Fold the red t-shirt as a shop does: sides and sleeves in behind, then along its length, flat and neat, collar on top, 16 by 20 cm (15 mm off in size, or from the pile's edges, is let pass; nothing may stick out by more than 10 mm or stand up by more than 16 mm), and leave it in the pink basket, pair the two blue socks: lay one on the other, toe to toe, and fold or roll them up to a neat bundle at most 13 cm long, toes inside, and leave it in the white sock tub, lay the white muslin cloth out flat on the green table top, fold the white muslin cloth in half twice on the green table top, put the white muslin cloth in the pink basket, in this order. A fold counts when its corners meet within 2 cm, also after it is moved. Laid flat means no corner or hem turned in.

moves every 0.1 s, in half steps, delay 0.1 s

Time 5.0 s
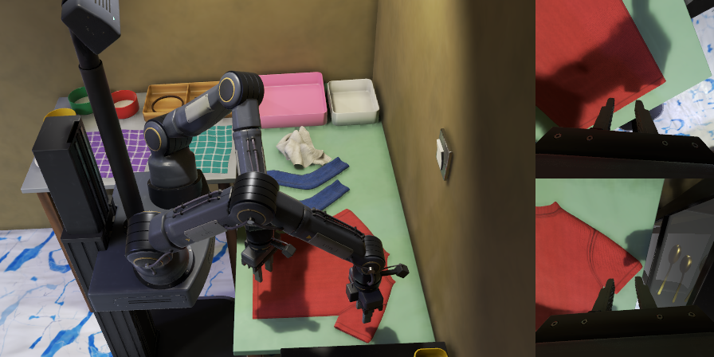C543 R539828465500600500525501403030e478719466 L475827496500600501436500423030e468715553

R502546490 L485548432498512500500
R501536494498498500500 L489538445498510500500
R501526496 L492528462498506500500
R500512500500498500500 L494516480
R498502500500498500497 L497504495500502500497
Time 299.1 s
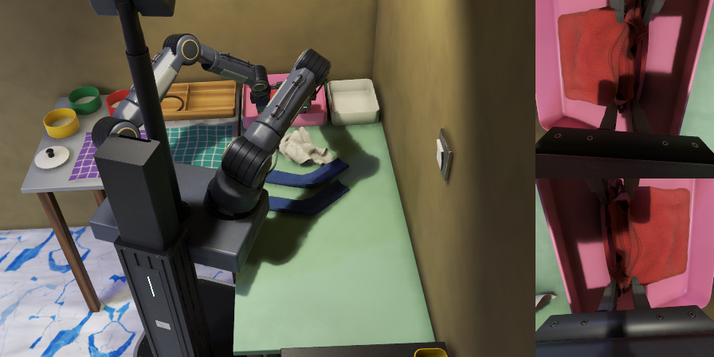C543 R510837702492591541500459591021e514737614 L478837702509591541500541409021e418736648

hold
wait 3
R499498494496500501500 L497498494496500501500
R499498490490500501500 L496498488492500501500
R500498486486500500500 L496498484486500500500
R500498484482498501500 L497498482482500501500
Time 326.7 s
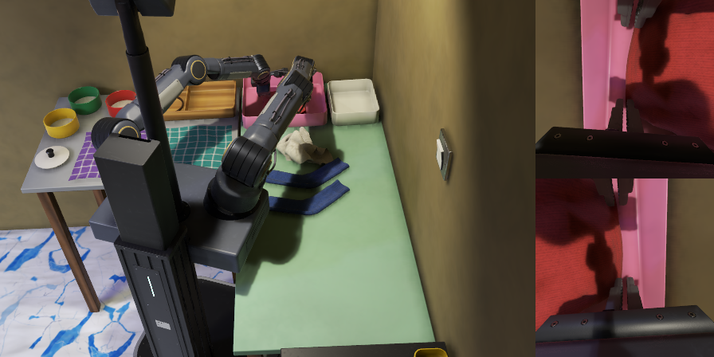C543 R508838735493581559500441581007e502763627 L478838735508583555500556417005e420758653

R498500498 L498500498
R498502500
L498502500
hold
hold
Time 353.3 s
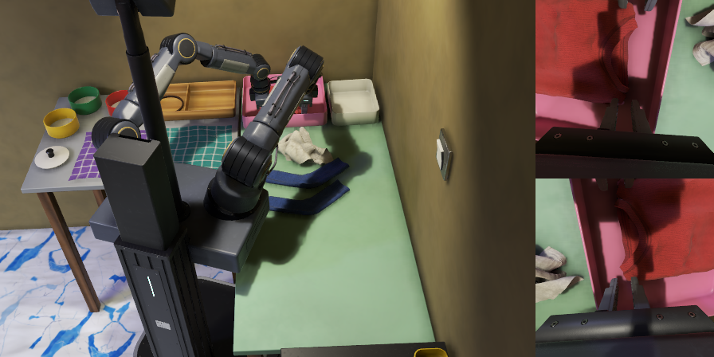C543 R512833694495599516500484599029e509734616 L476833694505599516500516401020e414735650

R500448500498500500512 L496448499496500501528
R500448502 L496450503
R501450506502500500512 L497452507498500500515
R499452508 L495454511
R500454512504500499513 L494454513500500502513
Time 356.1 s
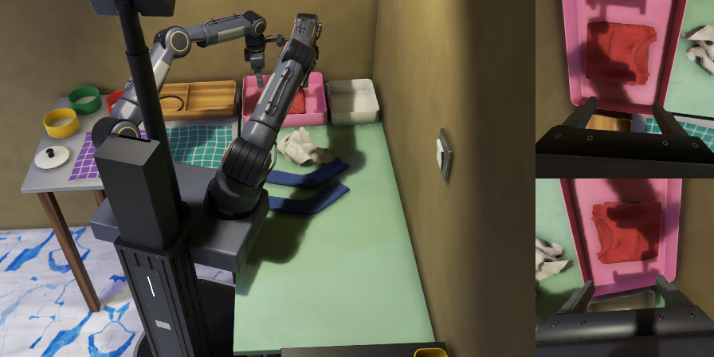C543 R513804705496598519500481598088e504731617 L474804706504599513500513401084e411731650

R494540487494500501500 L504544483
R494544485494500501489 L504548483498500500488
R494546485494500501500 L503550481
R494546487492500499488 L504550483498500498488
R494546487492500499500 L502548486
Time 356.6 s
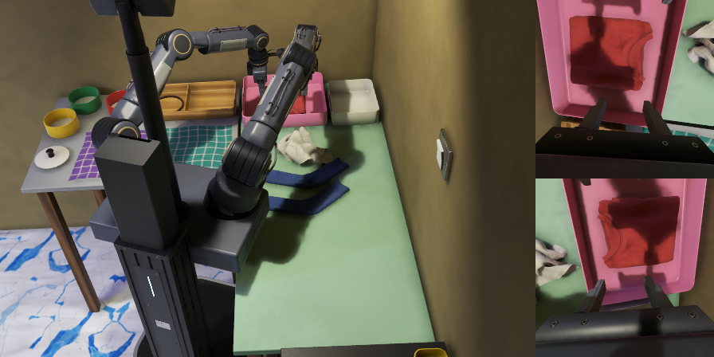C543 R512816702495599513500487599051e505735619 L476817702504599512500512401048e413735651

R494548487492500501493 L502548486498500498493
R496548484494500501500 L502548486
R496548484492498501500 L502548486
R496548484490498499500 L502552484
R496550488490500499497 L500548488500500500497e505532509
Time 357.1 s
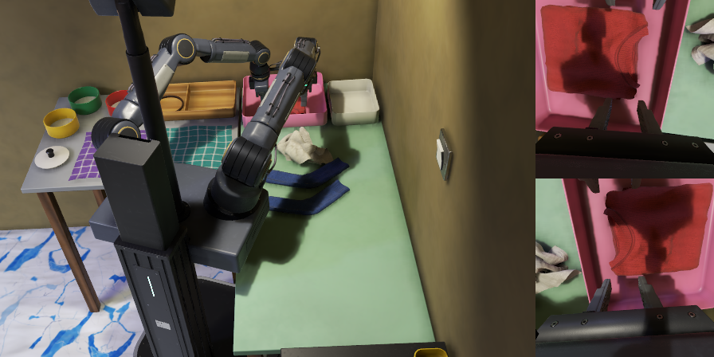C543 R512829699495600505499495600044e504743622 L477830699505599511500511401041e415740652

R497546492492500499500 L499546492
R497544494494500499500 L499544496
R497534496 L500536498
R497524496 L498524498
R498512498 L498512498
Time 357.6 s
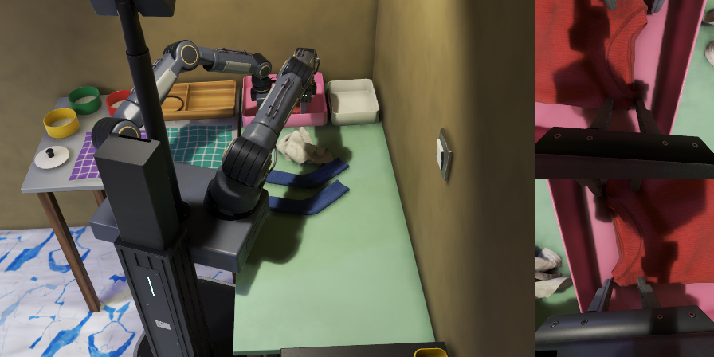C543 R511839698495600501499499600041e503750625 L477841698504599511500511401038e416746653

hold
hold
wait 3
R500498498500502500496 L498500498500500498496
R500498500500502502492 L498500500500500498492
R498498502 L498500502
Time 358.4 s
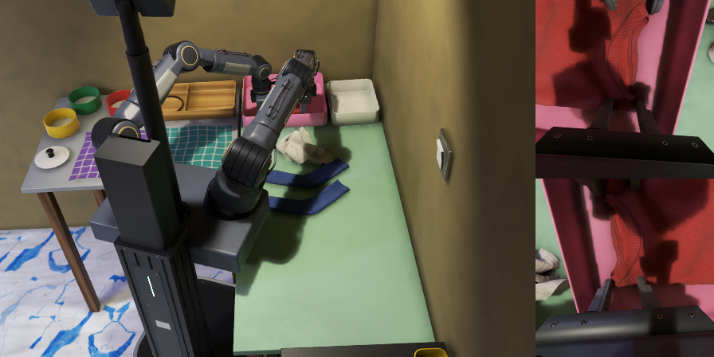C543 R511840698495600501500499600034e503751625 L477841698506599511500511401038e415746653

R498500502500500500495 L499500504498500500489
R496500503 L497498505
R498498502500500500494 L496500503498500500494
R499498504
R499498504500500500497 L498500500500500500497
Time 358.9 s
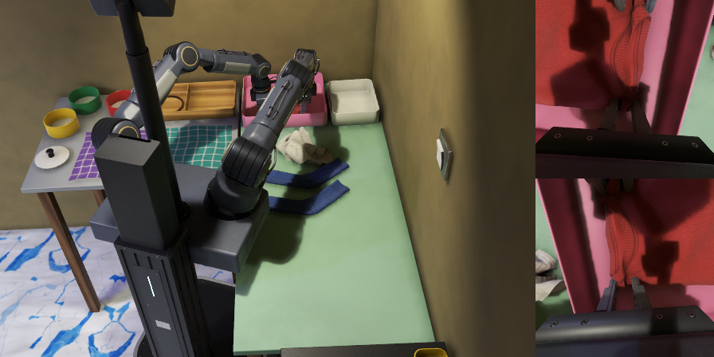C543 R511840699494600501500499600023e502753626 L477841700505599510500510401021e415747654

L498500502
R498498502500500500495 L496500503500500500496
R498500502 L496500503
R497500505500500500495 L498500502500500500496
L498500502
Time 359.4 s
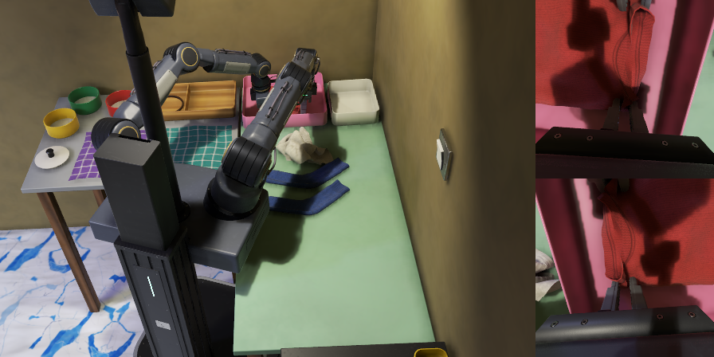C543 R511840701494600501500499600011e501755627 L477841701506599511500511401011e415748654

R498498502500500500497 L498500502500500500497
R498498502 L497500505
R498500502 L499500504500500500495
R499500504 L498500502
L498500502
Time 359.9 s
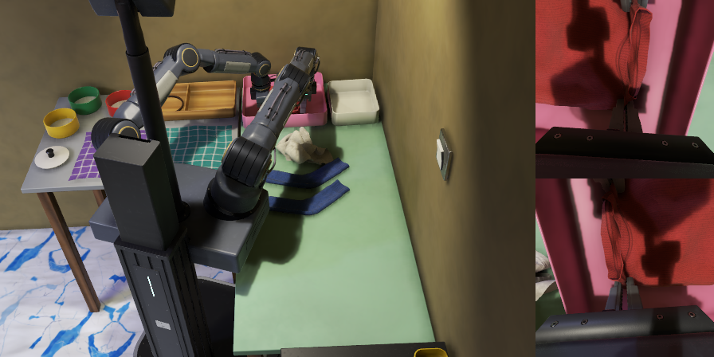C543 R511840702494600501500499600007e500758628 L477841702506599511501511401003e416749654

hold
hold
L498500498
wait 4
R498496498502500498500 L498496498
R498492498504500499500 L498492498
R500486500506500499500 L498486498
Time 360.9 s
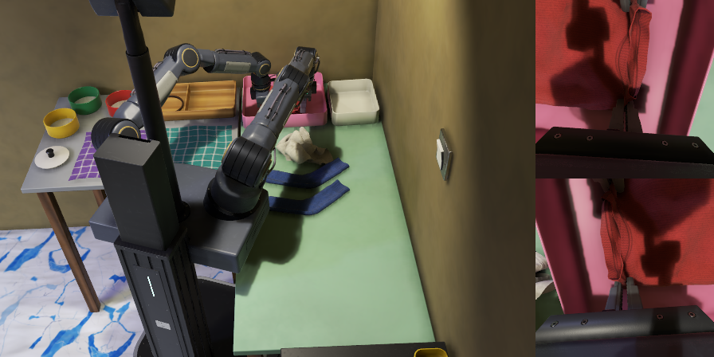C543 R511840702495600501500499600007e500756628 L477840702506599511501511401003e415749654

R500482498508500499495 L498480498502502502500
R500478498508500499500 L498476498
R499476496508500499500 L498476498
R500478498510500501500 L498476498502500500500
R498476498510500501500 L498476498504500499500
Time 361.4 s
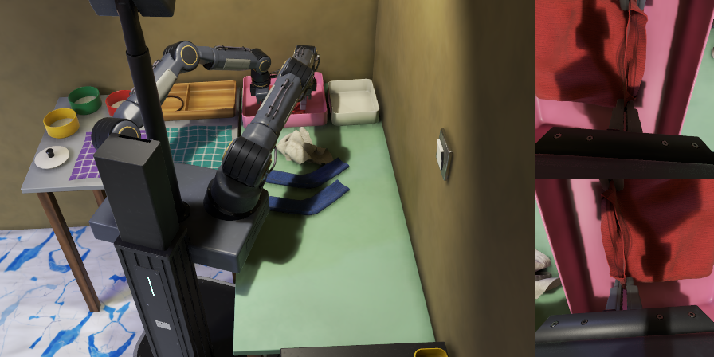C543 R511835702495600508500492600003e504748624 L477836702505599512500512401003e415745653

R498476498508500499500 L498476498
R495476497508500499500 L498474498502500500500
R497476496 L499474496502500500500
R499472494506500501500 L499472494504500499500
R499474492 L499474494504500501500
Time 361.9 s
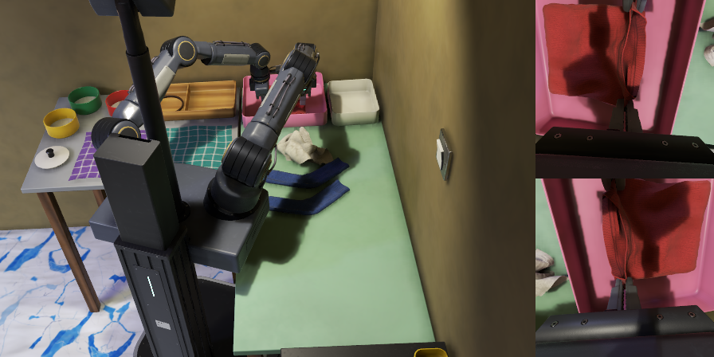C543 R511829702495599514500486599003e506740621 L477830702505599514500514401003e414740652

R499476490504500499500 L499478492504500501500
R499488490504500499500 L498488488504500499500
R498498486506500499500 L498498486504500499500
R500508484 L497508482504500499500
R499514482504500499500 L497514482506500499500
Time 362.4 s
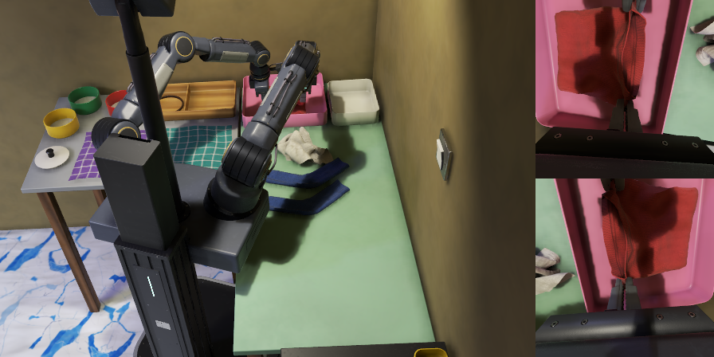C543 R511826700495598519500481598003e508735617 L477827700505598518500518402003e414735650

R500518484504500499500 L498516484
R498516486504500499500 L498518486504500499500
R499516490 L499518490
R497518492502500500500 L499520492
R497520492 L497520494
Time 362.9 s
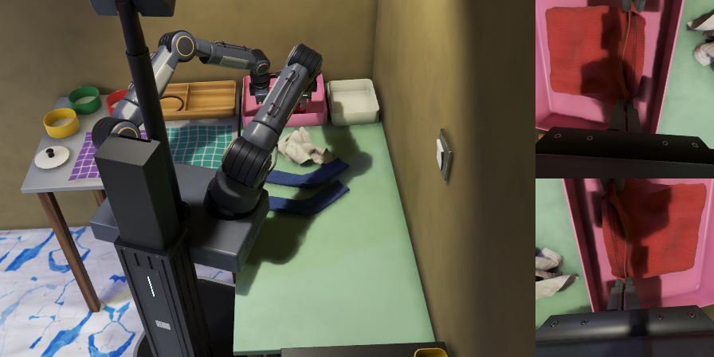C543 R511831697496598521500479598003e509734616 L477831697505598521500521402003e415735649

R499522492502500500500 L497520494502500500500
R499520494 L497518494
R499518496 L499518494
R498514498502500500500 L499516496
R500512498 L498512498
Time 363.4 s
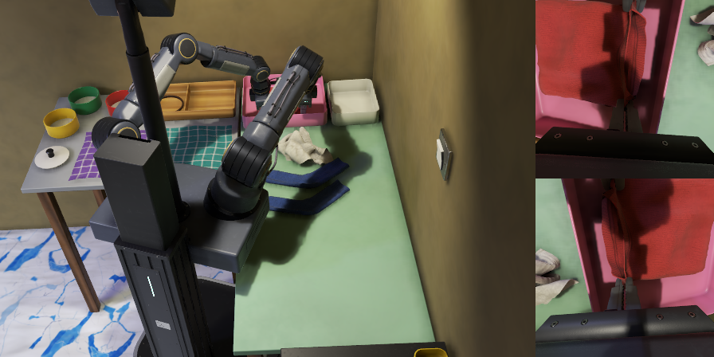C543 R511837696496597522500478598003e510736617 L477837695505598522500522402003e416737649

R498506498 L498504500502500500500
hold
hold
hold
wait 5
R499498496496500501510 L499498496496500501510
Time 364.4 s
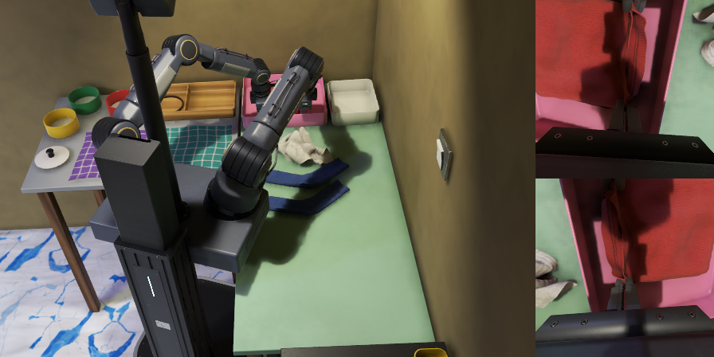C543 R511838696496597523500477597003e510737617 L477838696505597522500522403003e417737649

R499498494494500501509 L499498494494500501509
R497498494492498501500 L497498492492500501500
R497496494492498501507 L497498492492500499515
R497496492492500501500 L497498492492500499500
R499496492492500499500 L499500494494500499500
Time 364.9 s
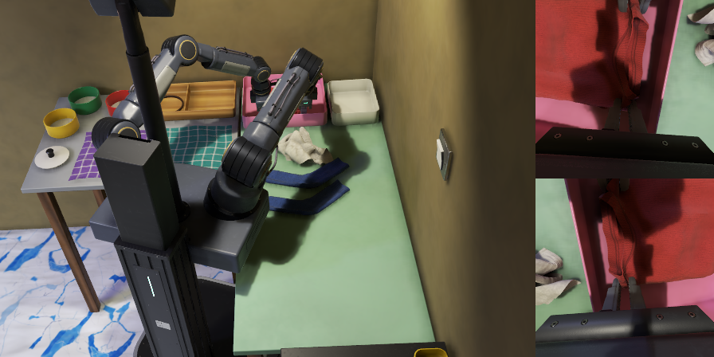C543 R511838694494599516500484599018e510738618 L477838694505599516500516401012e415739651

L499500494496500501500
R500498498498500500500
hold
hold
hold
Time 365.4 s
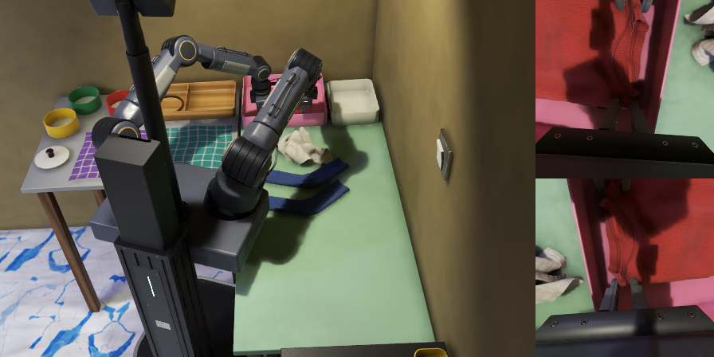C543 R511838694494599514500486599018e509739618 L477838694505599514500514401018e415740651

hold
R497498496 L498496498
R499494492494500499497 L497492492494500499500
R500488486488500498509 L496486488488500498500
R498480488488500498500 L495478491488500498500
R499470492494502499503 L495468493
R501458494500500500500 L497458492
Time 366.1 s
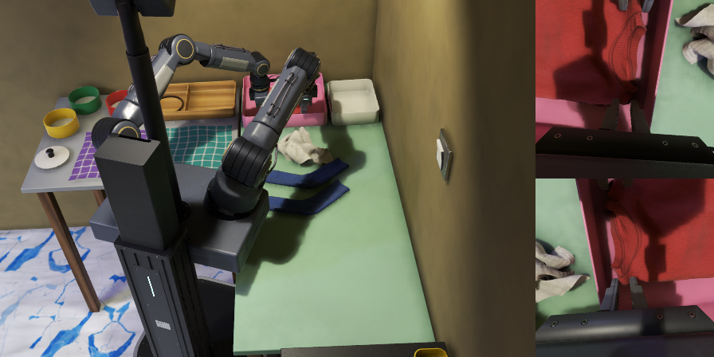C543 R511834692495600507500493600020e508738619 L476834692506600507500507400018e413739652

R501450494504500499507 L497452494502500500509
R500448498 L495450497
R498452500504500499513 L496452499504500501522
R500456502506500499500 L496456503
R503456504506500499514 L497456507502500502536
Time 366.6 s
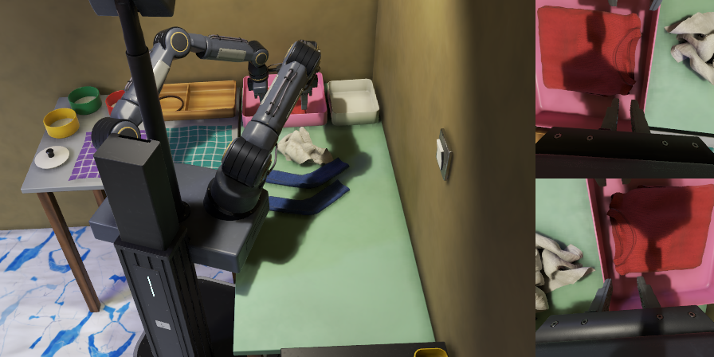C543 R512822692496599510500490599040e508730615 L476822692505599509500509400029e411731650

R501456508506500499500 L495454511502500500500
R500456512506500499515 L496456513504500499524
R500456516506500499500 L495458519
R501456520506500499514 L493458521502500502515
R501458522506500499500 L494458525502498502500
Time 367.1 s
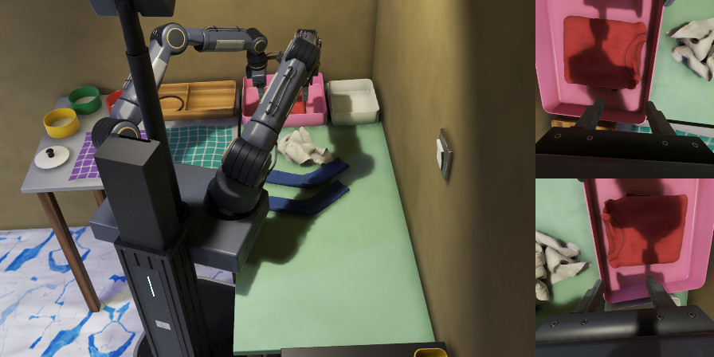C543 R513811696496599516500484599082e507726613 L475811696505599511500511401082e409728649

R499460524506500499512 L494460525502500502512
R499462524506500499500 L492462527502500502500
R501466524506500499506 L492466527502500500506
R501472520 L495474523502500500500
R500478514504500499500 L496480517502500500500
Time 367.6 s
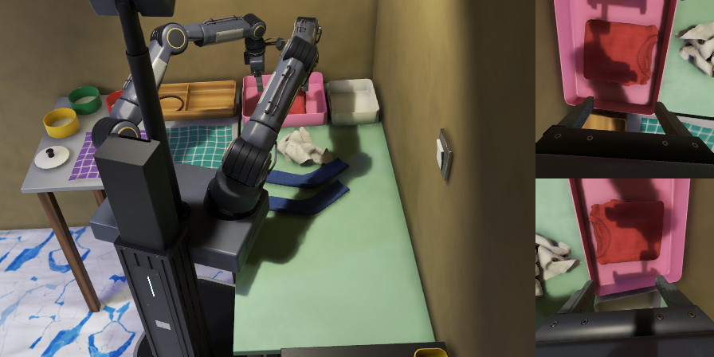C543 R513802702497598520500480598100e505726614 L474802703504599513500513401100e410728649

R497488508 L497488508
R498494502
hold
hold
R504508499498500500492 L494510501500500500493
R508520501498500500476 L491520505498500500480
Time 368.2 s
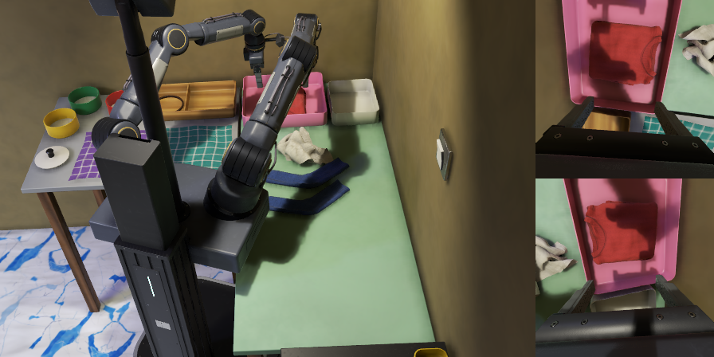C543 R514801703497598521500479598100e505727615 L473801705504599514500514401100e410729649

R513534504496500499500 L485534510
R515542506496500499460 L484542512496500503472
R517550506496502499472 L482552513496500503500
R517554506496502499468 L482556513496498501482
R515556504496500499500 L483558511496500501500
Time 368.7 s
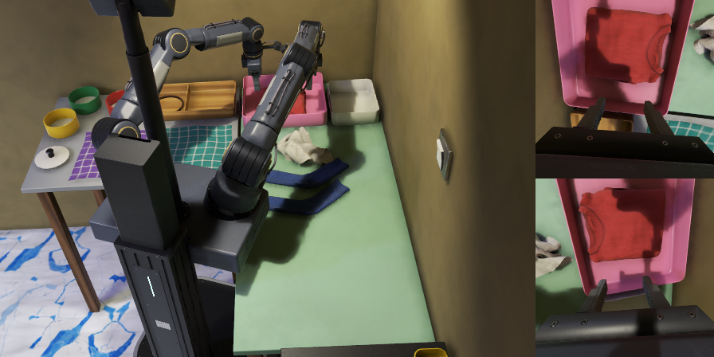C543 R518813705498599517500483599044e505737620 L470813708503599510500510401049e410735652

R510554503496500499485 L487556510496500501490
R506556501496500499500 L491556507496500503500
R502558500498500498496 L493556507
R500560500 L495560507498500500500
R500558500500500500497 L497560505500500500497
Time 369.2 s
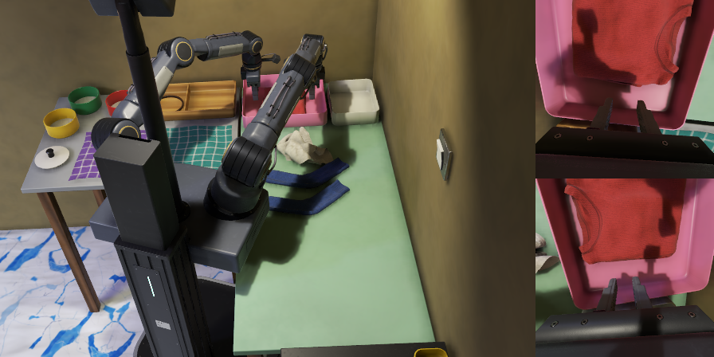C543 R520828706498599514500486599025e505748624 L468828711501600507500507400039e412746655

R498556500 L498556502
R498550500 L498550500
R498538498 L498540498
R498526498 L498528498
R498512498 L498514498
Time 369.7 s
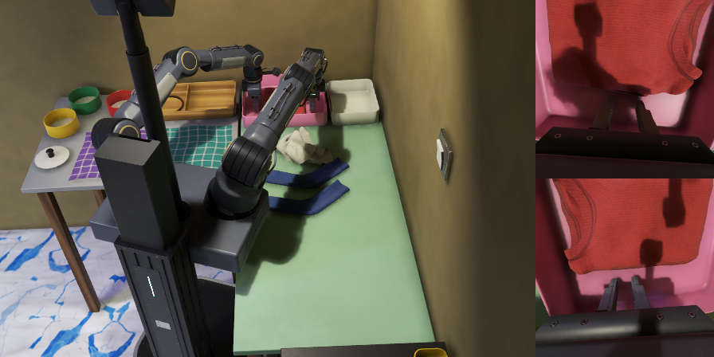C543 R520840707498599514500486599022e504757626 L468841712501600507500507400036e414754656

hold
hold
R497498496
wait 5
R497496496
hold
hold
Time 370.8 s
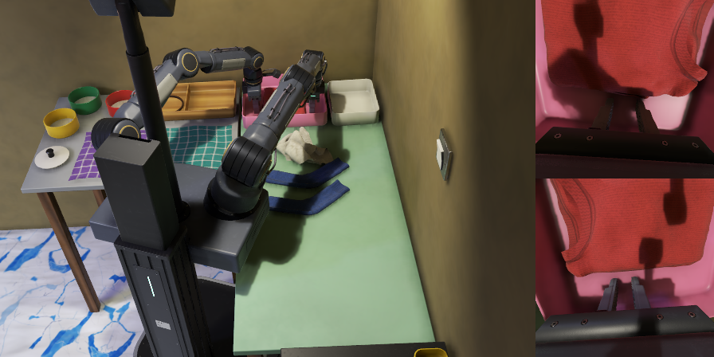C543 R520841707498599514500486599022e504757626 L468841712501600508500508400036e414754656

hold
R498498498 L500498498
R494498499 L504498497
R490498497 L508498497
R488498498 L510498497
R490498497 L510498497
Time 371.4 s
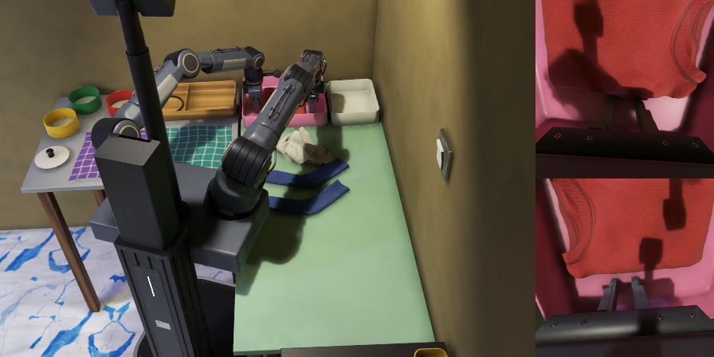C543 R519841707498599514500486599022e504756626 L469841711501600508500508400036e415756656

R490498497 L510496499
R490498497 L508498497
L506498497
R496498499
R498498498
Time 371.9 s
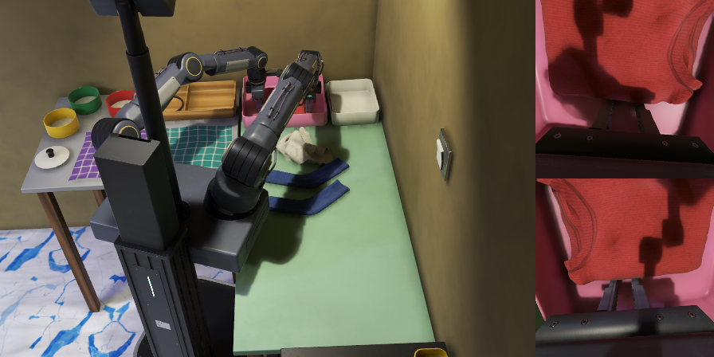C543 R517841707498599514500486599022e503755626 L471841711501600508500508400036e417758655

hold
hold
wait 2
R505490495 L491490495
R511480492 L485478494
R511466490 L485464494
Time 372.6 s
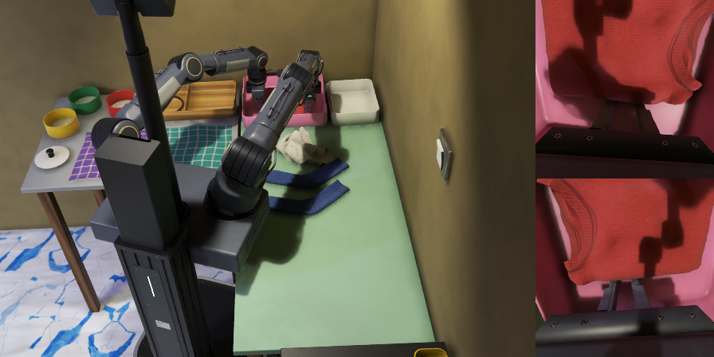C543 R517840707498599514500486599022e504754625 L471840711501600508500508400036e415755655

R503456492 L491456493
R499444494 L495444491e486468502
R497438494500500500508 L497436490500500500506
R497436494 L499436490
R495436495502500500530 L503438490500500498524
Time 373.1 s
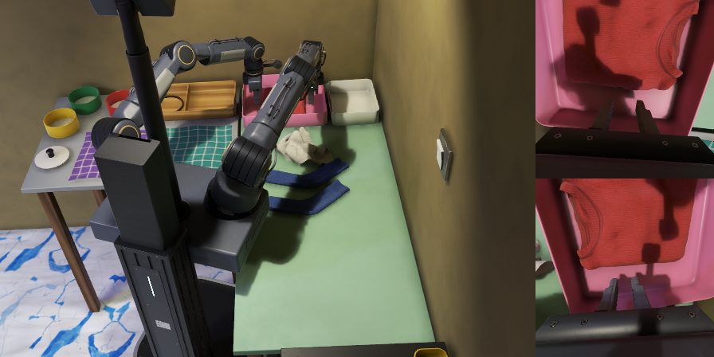C543 R518828705498599514500486599023e505745623 L469827710501600508500508400036e412744655

R493436495504500501500 L505438489502500498500
R491436495504500501529 L502438488504500499527
R489438494504500501500 L506438487506500499500
R485440492506500501525 L508440487506500497518
R483444492506500501500 L510442486504500497500
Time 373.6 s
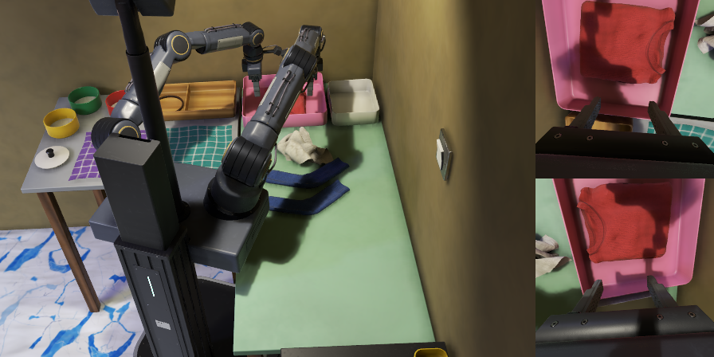C543 R517812704497598517500483599079e505733618 L471812707503599511500511401084e410734652

R485448492504500501513 L510448486504500499509
R487458494502500502500 L508458489504500499500
R489468495502500500500 L505468491
R492482497 L503484493
hold
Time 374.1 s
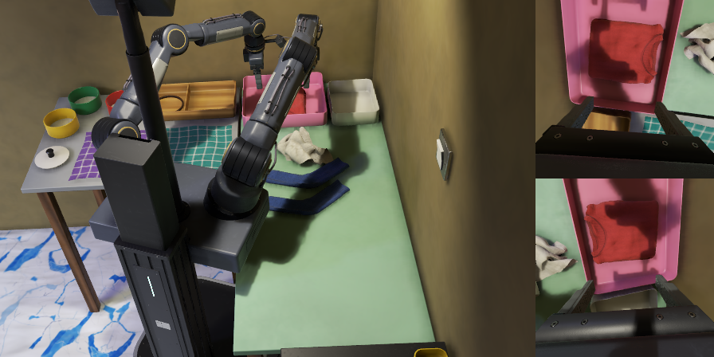C543 R514801703497598521500479598100e505727615 L473801705504599513500513401100e410729649

hold
L498498498
hold
hold
R498500488498502500497 L493500483502506500497
R497502480496504501500 L491502465502514500492
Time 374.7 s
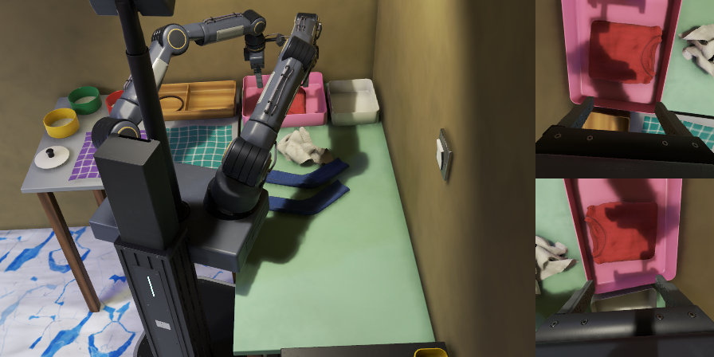C543 R514801703497598520501480598100e505726615 L473801704504599514499514401100e409728649

R496502470494506501500 L486504445502524500500
R495506462492508501489 L484506432500530500489
R494508456492510501500 L482508420500534500500
R493508454490512501494 L481508414500536500494
R493508452490512501500 L481508410502540500500
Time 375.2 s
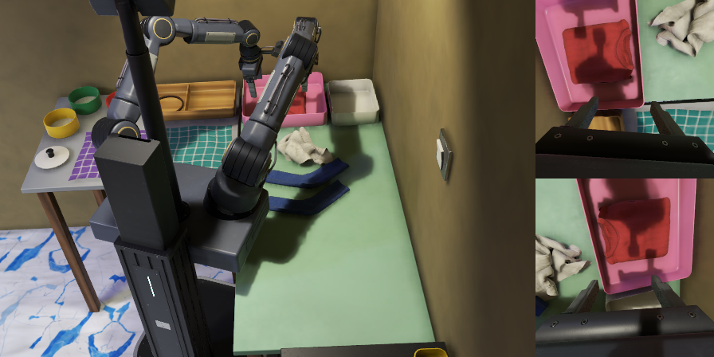C543 R513803693497599513509487599080e506721611 L470803686507599513473515405079e400716645

R493508452490512501494 L481508412500538502494
R493508452490510501500 L481508412500538502500
R495508454488510502493 L481508414500538500494
R495508452488512500500 L479510412502538500500
R493508454490512499494 L479510412500538500493e478484489
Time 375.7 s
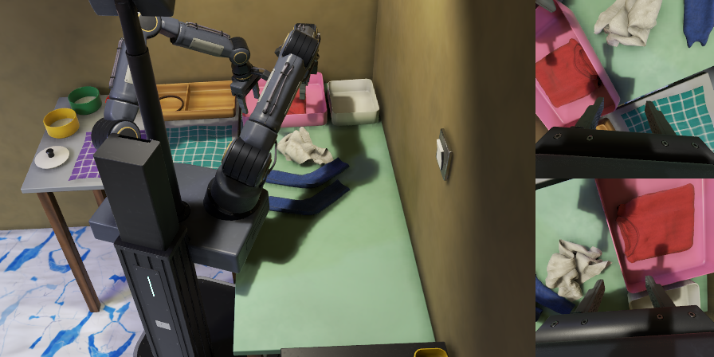C543 R512806682497600504519496598067e506717607 L465806664511599512442516420067e393707640

R493508452490512501500 L481510410500538502500e482486490
R493508452488510502494 L481508414500536502494
R495508452488510502500 L481508412502538500500
R493510454490512501494 L479510412500538500494
R495508452490512501500 L479510412500538502500
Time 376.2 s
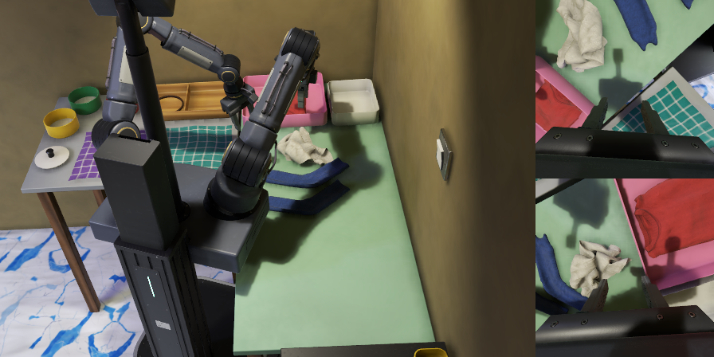C543 R510808670496600495529506596049e506713603 L460809641514599508418516445048e390703636

R493508454490510501494 L481508414500538502495
R494508456490510501500 L482508418500536500500
R494508458490510501500 L483508424500534500497
R495506466492508499500 L487506439502526500500
R497504476494506499500 L489504453500520500500
